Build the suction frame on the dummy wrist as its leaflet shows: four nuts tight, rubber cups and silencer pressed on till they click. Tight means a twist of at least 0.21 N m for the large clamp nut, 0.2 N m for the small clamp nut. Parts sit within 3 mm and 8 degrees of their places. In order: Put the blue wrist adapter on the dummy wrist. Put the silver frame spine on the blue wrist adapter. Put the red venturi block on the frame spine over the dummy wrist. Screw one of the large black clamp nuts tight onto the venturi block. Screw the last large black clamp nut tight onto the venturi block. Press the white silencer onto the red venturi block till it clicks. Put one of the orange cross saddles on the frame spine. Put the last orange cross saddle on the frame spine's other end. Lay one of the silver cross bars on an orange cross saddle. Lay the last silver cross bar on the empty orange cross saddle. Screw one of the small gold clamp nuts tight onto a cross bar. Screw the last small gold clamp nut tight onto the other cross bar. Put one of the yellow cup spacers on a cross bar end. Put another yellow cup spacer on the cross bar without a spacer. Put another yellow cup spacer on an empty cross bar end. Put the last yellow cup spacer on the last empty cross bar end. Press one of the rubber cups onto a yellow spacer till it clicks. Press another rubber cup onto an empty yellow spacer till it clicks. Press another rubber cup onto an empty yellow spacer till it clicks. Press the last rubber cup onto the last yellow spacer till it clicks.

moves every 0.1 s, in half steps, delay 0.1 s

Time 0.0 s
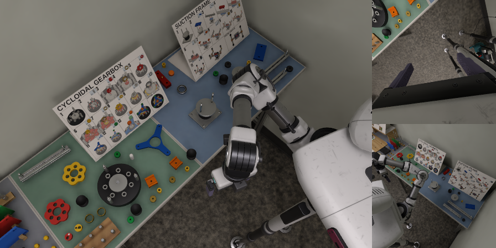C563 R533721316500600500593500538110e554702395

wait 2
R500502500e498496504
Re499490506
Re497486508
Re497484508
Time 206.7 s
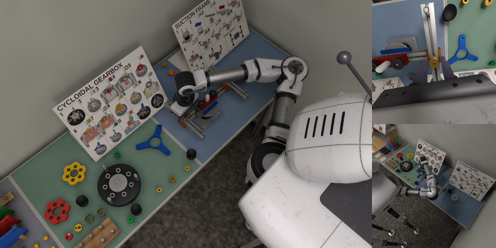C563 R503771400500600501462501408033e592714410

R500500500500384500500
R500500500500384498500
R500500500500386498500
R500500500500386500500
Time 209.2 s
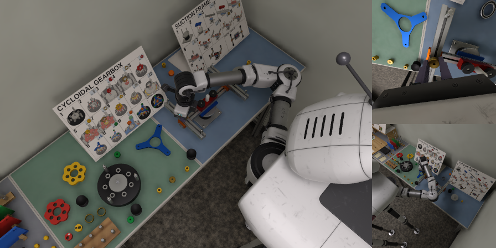C563 R503771400500600500533500595024e591725412

R500500502500570500500
R500500500500604500500
R500500500502616500500
R500500500500616500500
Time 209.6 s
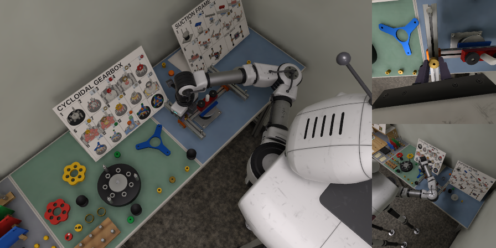C563 R503771400500600500576500566023e592721411

R500500500500616500500
R500500500500616500500
R500500500500618500500e502484498
R498500500500618500500
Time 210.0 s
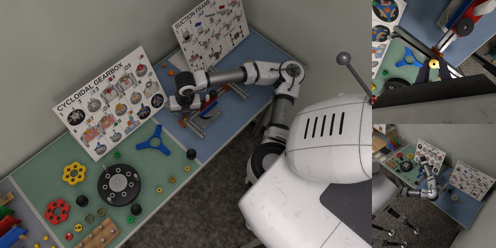C563 R503771400500600500599500488023e592717411

R498500500500618500500
R498500500500616500500
R498500500500616500500
R498500500502618500500
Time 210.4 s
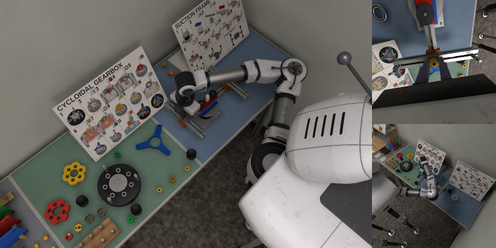C563 R503771400500600500558500418023e592712410

R496500500502618500500
R496500500500616500500
R496500500500616502500e499476494
R496500502502618502500
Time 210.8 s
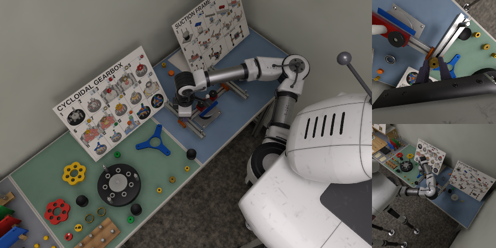C563 R503771400501600500478500402023e592706409

R496500502502618502500
R496500502502618502500
R496500502502616500500e495472493
R498500502502616500500e500504502
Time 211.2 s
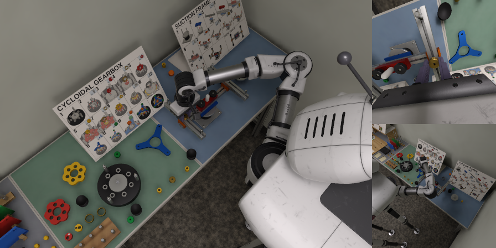C563 R503771400500600500413500451023e592700407

R498500502502618500500
R498500504502618500500e498488496
R498500504502618500500e500504502
R498500504502618500500
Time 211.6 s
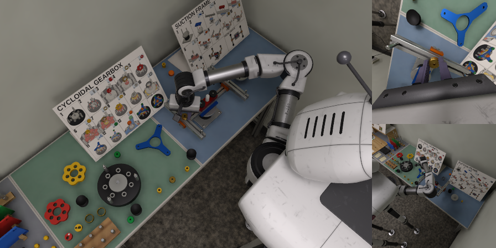C563 R503771400500600500405500532023e592701407

R500500504502616500500e500486496
R500500502502592500500
R500500502502548500500
hold
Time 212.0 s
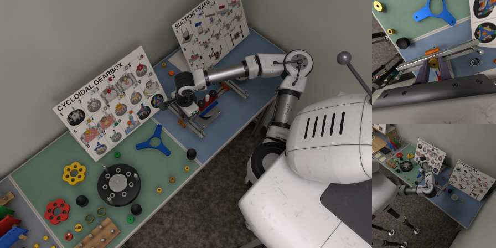C563 R503771400500600500449500586023e591698406

hold
R500500502500500500510
hold
hold
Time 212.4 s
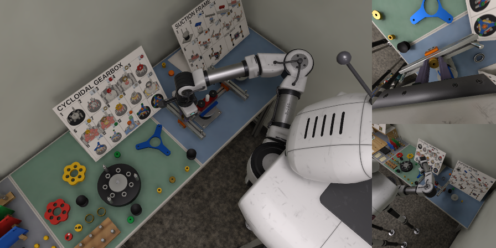C563 R503771400500600500451500587023e592698406

hold
hold
hold
R500500500502492500500
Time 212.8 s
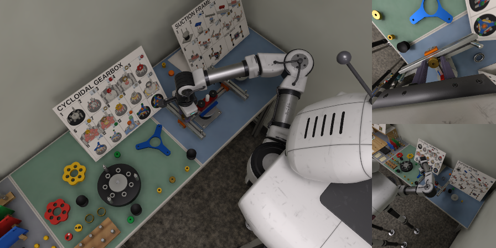C563 R503771400500600500451500587033e592698406

R500500500500454500500
R500500500500412500500
R500500500500388500500
R500500500500382500500
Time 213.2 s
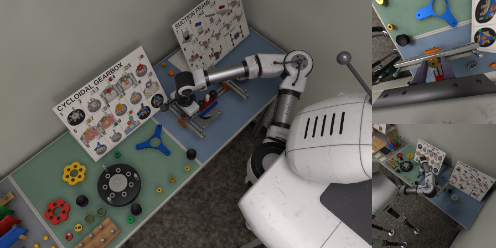C563 R503771400500600500420500560033e592702407

R500500500500382500500
R500500500500384498500
R500500500500384500500e499534508
R500500500500384500500
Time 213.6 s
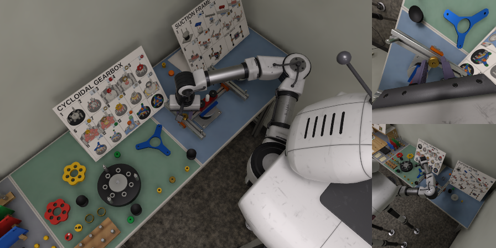C563 R503771400500600500402500481033e592708409

R500500500500382500500
R500500500500382500500
R500500500500384500500
R500500500500384500500
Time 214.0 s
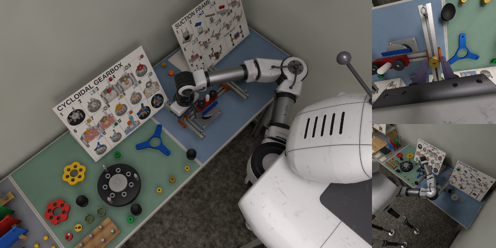C563 R503771400500600500449500414033e592714410

R500500500500382500500
R500500500500382500500
R500500500500384500500
R500500500500384500500
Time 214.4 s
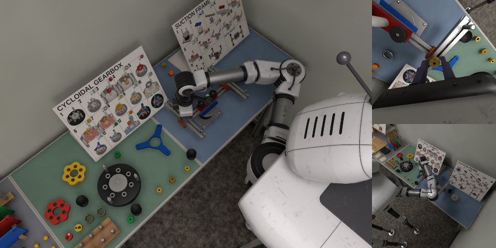C563 R503771400500600500529500404033e592718411

R500500500500382500500e498528504
R500500500500382500500
R498500500500384500500
R500500500500384498500
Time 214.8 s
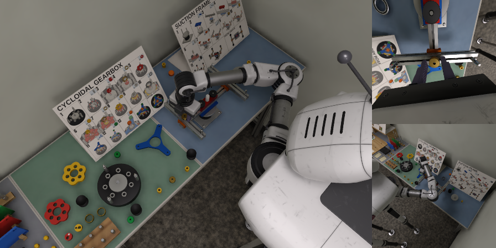C563 R503771400500600500595500467033e592723412

R500500500500384500500
R500500500500382500500
R500500500500382500500e502498500
R500500500502384500500e502480498
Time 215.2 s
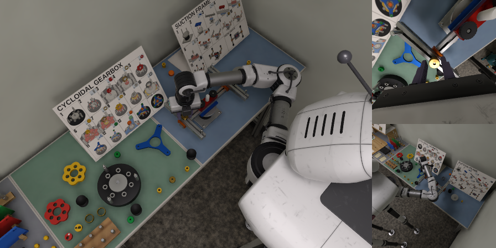C563 R503771400500600500592500539033e591725412

R500500500502384500500
R500500500500390498500
R500500500500428498500
hold
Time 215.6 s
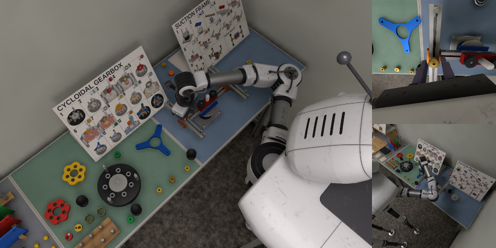C563 R503771400500600500534499594033e591724412

R500500500500496500500
R500500500500500500467
hold
hold
hold
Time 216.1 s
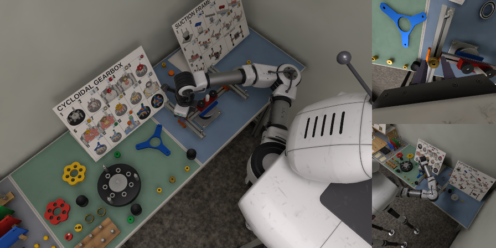C563 R503771400500600501532499595029e591724412

hold
hold
R500500500500508500500
R500500500500548500500
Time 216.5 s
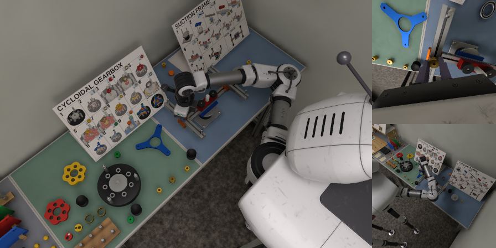C563 R503771400500600501534499594023e591724412

R500500500500590500500
R500500500500612502500
R500500500500616502500
R500500500500616502500
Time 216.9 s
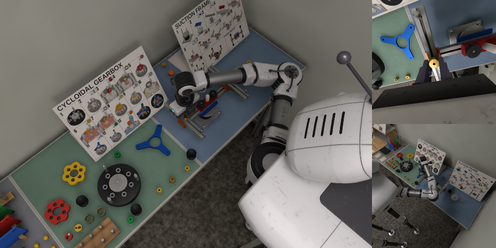C563 R503771400500600501588500548023e592721412

R500500500500616500500
R500500500500618500500
R500500500500618502500
R498500500500618502500
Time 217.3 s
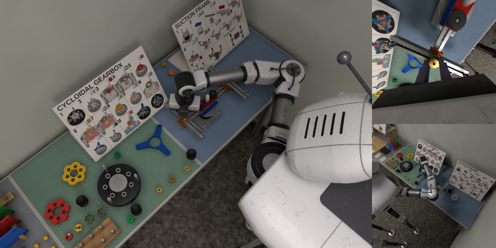C563 R503771400500600500595500467023e592716411

R498500500500616502500
R498500500500616502500e500482496
R498500500500618502500
R498500500502618502500
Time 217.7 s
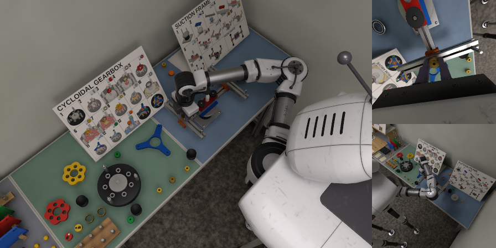C563 R503771400500600500529500404023e592712410

R496500500502616500500
R496500500502616500500
R496500500502618502500
R496500502502618502500
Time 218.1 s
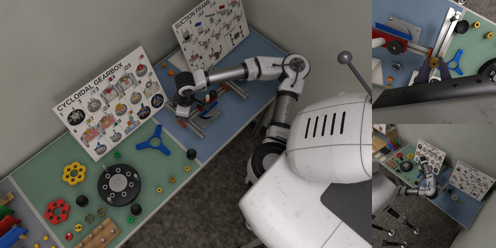C563 R503771400501600500458500409023e592705408

R496500502502616502500
R496500502502616500500
R498500502502618500500e500494498
R498500502502618500500e498508502
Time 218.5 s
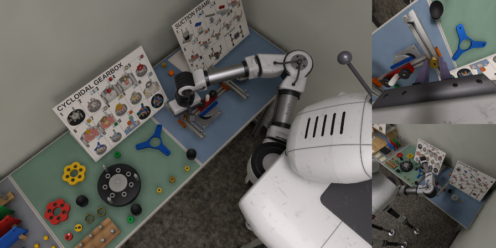C563 R503771400500600500405500470023e592700407

R498500504502618500500
R498500504502616500500e500496500
R498500504502616500500e500506502
R500500504502618500500
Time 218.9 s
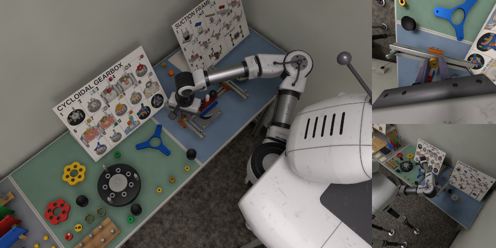C563 R503771400500600500414500551023e592701407

R500500502502610500500
R500500502502572500500e497482494
hold
hold
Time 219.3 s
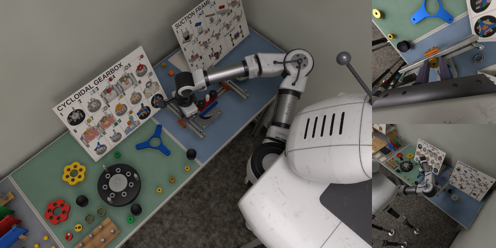C563 R503771400500600500451500587023e591698406

hold
R500500502502500500510
hold
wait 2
R500500500500500500500
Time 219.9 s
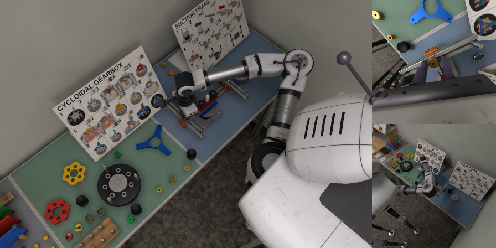C563 R503771400500600501451500587033e591698406

R500500500
R500500500500474500500
R500500500500430500500
R500500500500396500500
R500500500500386500500
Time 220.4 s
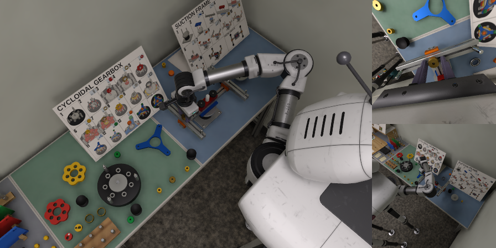C563 R503771400500600500426500568033e592701407

R500500500500384500500
R500500500500382500500
R500500500500382500500
R500500500500384500500e497534508
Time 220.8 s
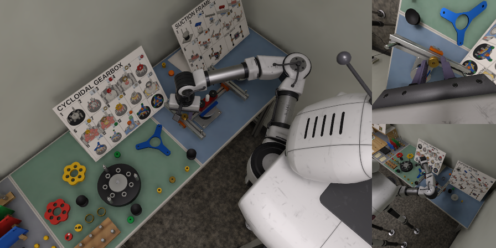C563 R503771400500600500400500491033e592707409

R500500500500384500500
R500500500500382500500
R500500500500382500500
R500500500500384500500
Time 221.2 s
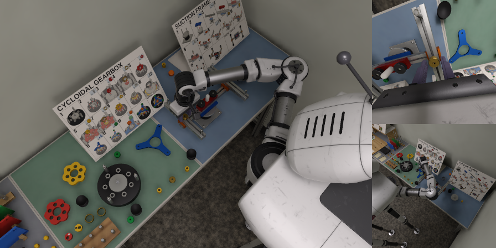C563 R503771400500600500440500420033e592713410

R500500500502384500500
R500500500500382500500
R500500500500382500500
R500500500500384500500e498530504
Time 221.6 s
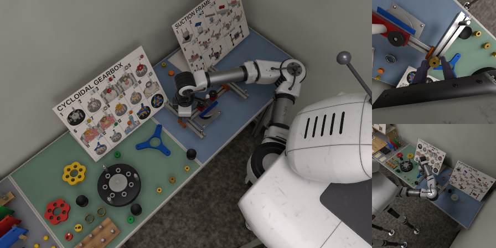C563 R503771400500600500519500402033e592718411

R500500500500384500500
R500500500500382498500
R500500500502382498500
R500500500500384500500
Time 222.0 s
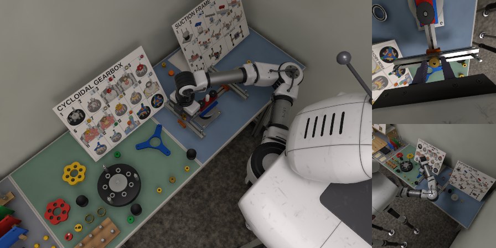C563 R503771400500600500586500449033e591722412

R500500500500384500500
R500500500500384500500
R500500500500382500500
R500500500500382498500e502488500
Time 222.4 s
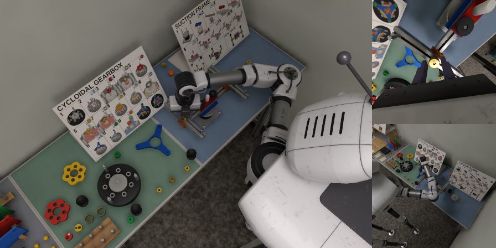C563 R503771400500600500596500529033e591726412

R500500500500384498500e502480500
R500500500500384500500
R500500500500408500500
R500500500500452500500
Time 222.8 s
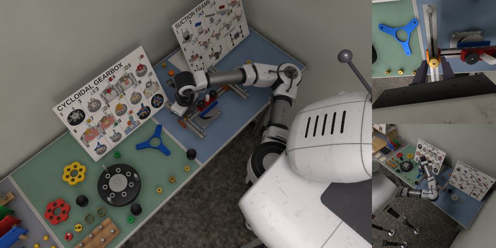C563 R503771400500600500544500590033e591724412

hold
R500500500
R500500500500500500467
hold
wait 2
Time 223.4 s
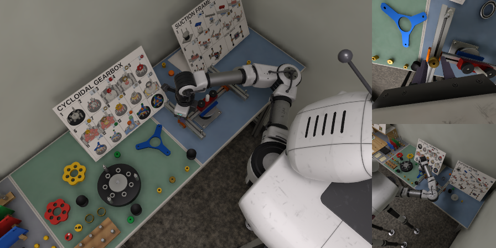C563 R503771400500600500532500595033e591725412

hold
hold
hold
hold
R500500502500526500500
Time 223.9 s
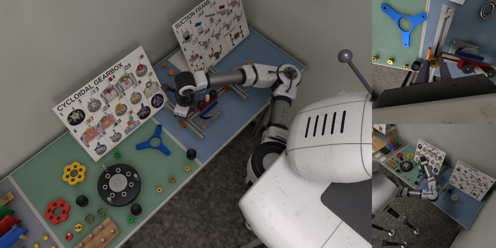C563 R503771400500600500533500595023e591725412

R500500502500570500500
R500500500500604500500
R500500500500616500500
R500500500500616500500
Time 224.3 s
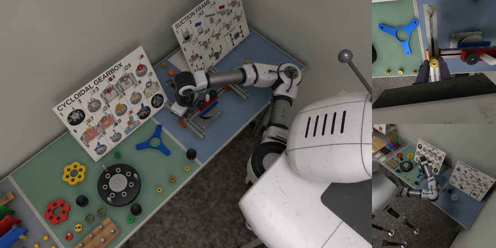C563 R503771400500600500576500565023e592722412

R500500500500616500500
R500500500500618500500
R500502500500618500500
R498502500500618500500
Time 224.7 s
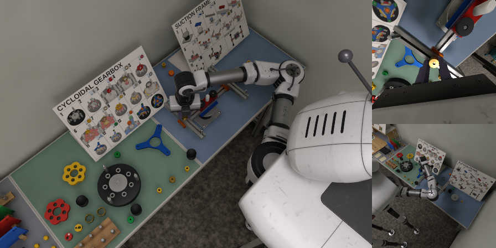C563 R503771400500600500599500488023e592717411

R498502500500616500500
R498502500500616500500
R498502500502618500500
R498502500502618500500
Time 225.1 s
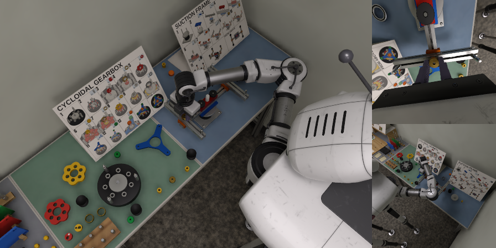C563 R503771400500600500558500418023e592712410

R498502500500616502500
R496502500500616502500
R496502500502618500500
R496502502502618500500
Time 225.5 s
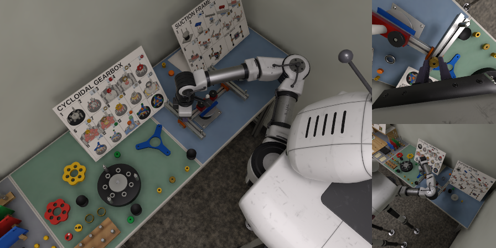C563 R503771400500600500478500402023e592706409

R496502502502616500500
R498502502502616502500
R498502502502618502500e501478490
R498502502502618500500e498502498
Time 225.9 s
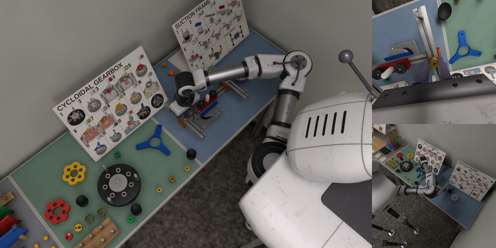C563 R503771400500600500413500451023e592700407

R498502502500618500500e500506500
R498502502500616500500e498490498
R498502502502616500500e500504502
R498502504502618500500
